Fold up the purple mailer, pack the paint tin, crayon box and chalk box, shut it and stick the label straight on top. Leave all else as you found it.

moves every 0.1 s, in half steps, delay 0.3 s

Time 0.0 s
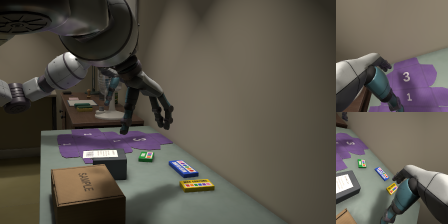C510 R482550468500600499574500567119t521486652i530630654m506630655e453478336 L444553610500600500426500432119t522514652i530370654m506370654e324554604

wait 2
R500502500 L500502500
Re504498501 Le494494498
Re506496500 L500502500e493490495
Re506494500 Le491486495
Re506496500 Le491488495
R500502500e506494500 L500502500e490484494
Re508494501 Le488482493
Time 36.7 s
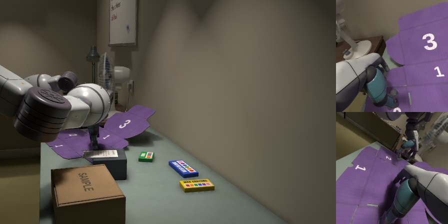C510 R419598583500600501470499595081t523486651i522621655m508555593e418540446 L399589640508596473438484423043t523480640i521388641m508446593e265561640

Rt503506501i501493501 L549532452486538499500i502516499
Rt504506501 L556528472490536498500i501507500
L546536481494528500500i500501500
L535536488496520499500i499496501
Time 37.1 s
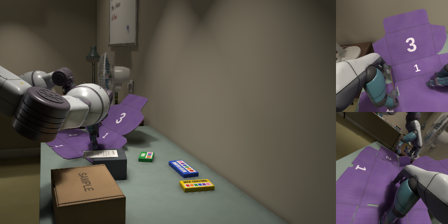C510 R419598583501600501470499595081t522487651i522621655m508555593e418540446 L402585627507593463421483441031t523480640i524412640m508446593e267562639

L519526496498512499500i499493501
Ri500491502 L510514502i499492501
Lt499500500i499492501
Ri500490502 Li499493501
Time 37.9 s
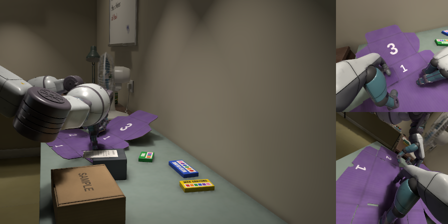C510 R419598583501600501470499595081t523487651i522622655m508555593e418540446 L410592623501591459411482459034t522481640i523406642m508446593e274562637

L506510507
hold
Li500499500
Li500501500
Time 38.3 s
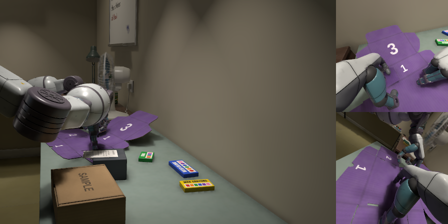C510 R419598583501600501470499595081t523487651i522621655m508555593e418540446 L410592623501591459411482459036t523480640i523402642m508446593e274562637

hold
L496498505503500499500
L479480511508500497500
L460456508513500494500i500501500
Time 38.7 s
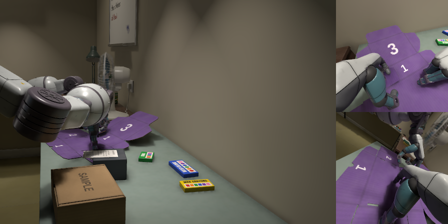C510 R419598583501600501470499595081t523487651i522621655m508555593e418540446 L410592623501591459411482459036t523480640i523402642m508446593e274562637

L448434495516502491500
L444426474520502488500
L445430453520502488500e450490519
L444454433522502487500e452502507
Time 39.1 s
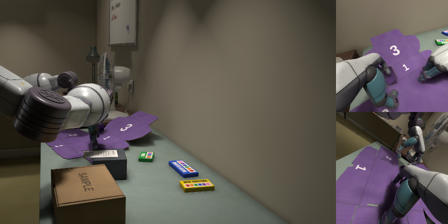C510 R419598583500600501470499595081t523486651i522621655m508555593e418540446 L402583624505595468410491458035t523480640i523403642m508446593e265560640

Ri501491502 L443488420525502484500e447520492
L440514410528502483500e444536478
L440528410530500484500e446542468
L448542413525500486500e451546460
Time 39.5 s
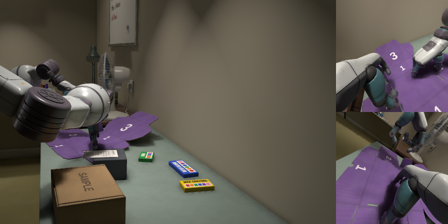C510 R419598583500600501470499595081t523486651i522621655m508555593e418540446 L389572611516598485410509458035t523480640i523403642m508446593e253561642

L461560418516502491500e460550454
L473574427508502495500e469548454
L485578440e474542456
L492572460e480530464
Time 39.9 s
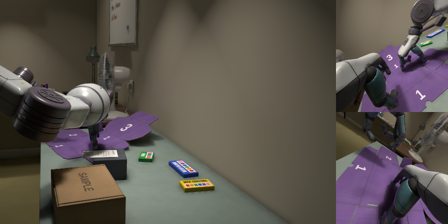C510 R419598583501600501470499595081t523486651i522621655m508555593e418540446 L378579593527596503411526462035t523481640i523403642m508446593e243571633

Ri501492501 L498562482e481518478
L501544496
L505522504
Ri500491502 L505508504
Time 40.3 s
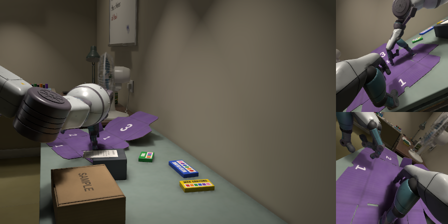C510 R419598583501600501470499595081t523487651i522621655m508555593e418540446 L375593583528596504412528462035t523481640i523404642m508446593e238578626

hold
hold
hold
hold
L506502502
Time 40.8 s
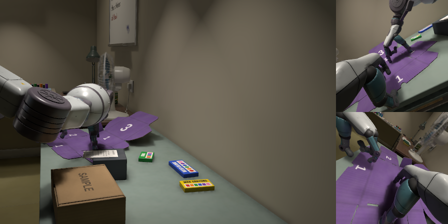C510 R419598583501600501470499595081t523487651i522621655m508555593e418540446 L375596583528596504412528462035t523481640i523404642m508446593e237578625

hold
hold
L503504503
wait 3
L503506503
Ri501491502 L503510503
L503510503
L504510501
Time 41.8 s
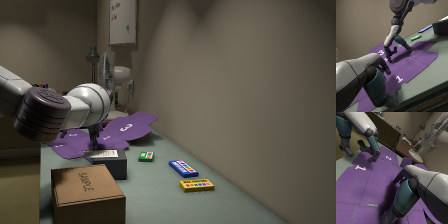C510 R419598583501600501470499595081t523487651i522621655m508555593e418540446 L375595583528596504412528462035t523481640i523403642m508446593e237578625

L506510502
L506512502
L505510504
L503510503
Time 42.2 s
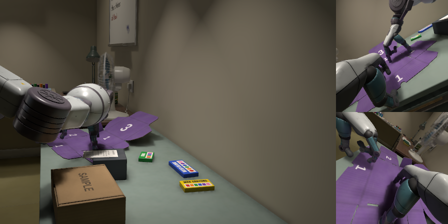C510 R419598583501600501470499595081t523487651i522621655m508555593e418540446 L375597583528596504412528462035t523481640i523404642m508446593e236579625

Ri501492501 L503510503
Ri500492501 L505512504
L505504504
hold
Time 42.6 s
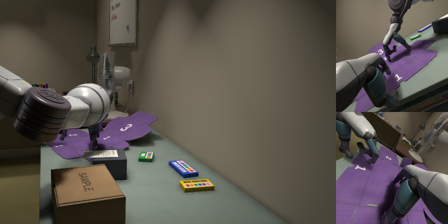C510 R419598583501600501470499595081t523487651i522621655m508555593e418540446 L375598583528596504412528462035t523480640i523404642m508446593e236579624

hold
Ri501491502
hold
hold
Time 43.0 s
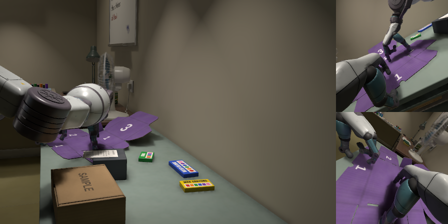C510 R419598583501600501470499595081t523487651i522621655m508555593e418540446 L375598583528596504412528462035t523480640i523404642m508446593e236579624

hold
L507504505
L510506506
L512506509
L512506509
L512506509
L512506507
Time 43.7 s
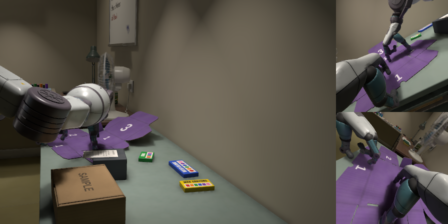C510 R419598583501600501470499595081t523487651i522621655m508555593e418540446 L376598584528596504412528462035t523480640i523403642m508446593e237579625

L512506507
L513506510t499500500
L506504502
L502506501t499498500
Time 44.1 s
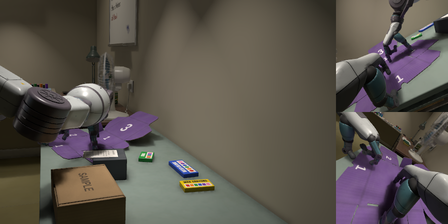C510 R419598583501600501470499595081t523487651i522621655m508555593e418540446 L377598585528596504412527462036t523481640i523404642m508446593e238579625

hold
Lt500498500
hold
hold
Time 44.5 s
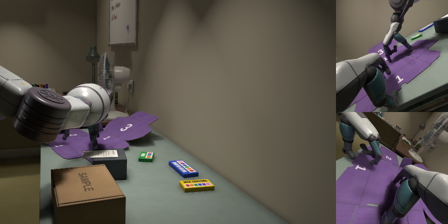C510 R419598583501600501470499595081t523487651i522621655m508555593e418540446 L377598585528596504412527462036t523481640i523404642m508446593e238579625

L510508506
L513508510
L513502511500498500500t499498499
L511494511500496500500t499497499
L513480510500494500500
L516468513501494498500t498495498
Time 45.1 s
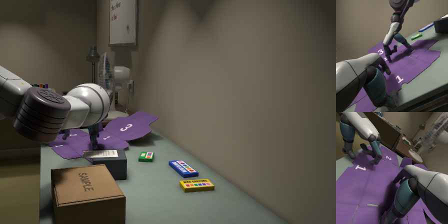C510 R419598583501600501470499595081t523487651i522622655m508555593e418540446 L377598585528596504411527462037t524482641i523404642m508446593e238579625

L523460518501492498500
L532456523500490500500t498494497e545494507
L540456529502488501500t499498499e555492506
L548462536499488502500t501502501e556492505
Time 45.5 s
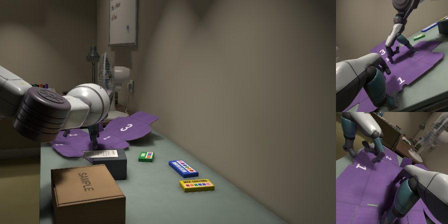C510 R419598583501600501470499595081t523487651i521622655m508555593e418540446 L378593586528596505413527458038t524483641i523404642m508446593e242579624

L553476546493490502500e548490508
L553494557488496504500
L537516564485502511500
L521530568487508516500
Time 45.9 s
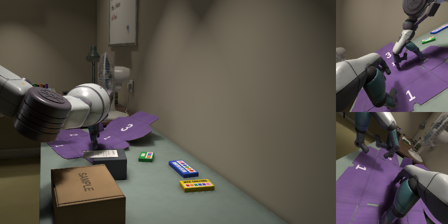C510 R419598583501600501470499595081t524487651i521622655m508555593e418540446 L386583593527596507417527451034t522479640i523404642m508446593e253577626

L508534563491510512500
Ri502490502 L502526550496510505500
L501516530
hold
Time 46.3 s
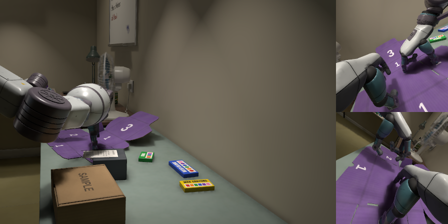C510 R419598583501600501470499595081t524487651i521622655m508555593e418540446 L392586606518598497414515451035t523480640i523404642m508446593e254572632

Ri502491502 L506506502500502500500
L506504502
hold
hold
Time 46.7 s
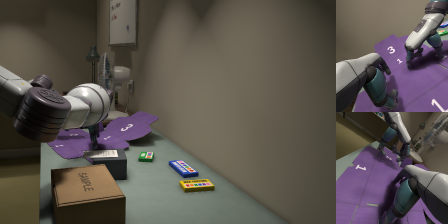C510 R419598583501600501470499596081t524487651i522622655m508555593e418540446 L392588610518598495412514454035t523480640i523404642m508446593e252571633

L500486500503502497500
L497464497507504494500e495488513
L495438492511506489500e493482517
L487428484511506487500e492484516
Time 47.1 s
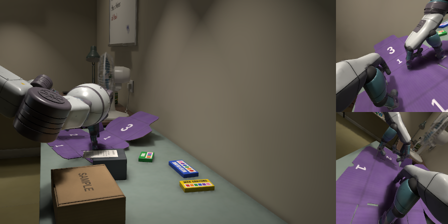C510 R419598583501600501470499596081t524487651i522622655m508555593e418540446 L391587610519598496412515456035t523480640i523404642m508446593e252571634

L469450464510506491500e481496505
L455486446507504494500e469512492
L452520436e464524477
L457544434e465532469
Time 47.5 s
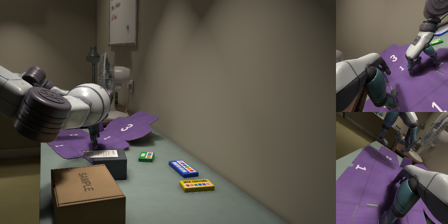C510 R419598583501600501470499596081t524487651i522622655m508555593e418540446 L387573606527596503412526461035t523480640i523404642m508446593e249568636

L467562436
L477570442
L488568453
L494562466
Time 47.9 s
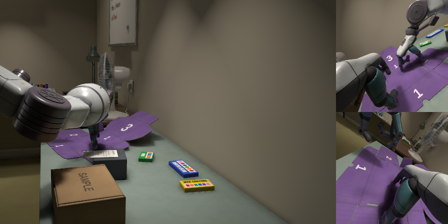C510 R419598583501600501470499596081t524487651i522622655m508555593e418540446 L377580592528596505412528462035t523480640i523404642m508446593e242574630

L498556482e481514482
Ri502490502 L501546496
L503528503
hold
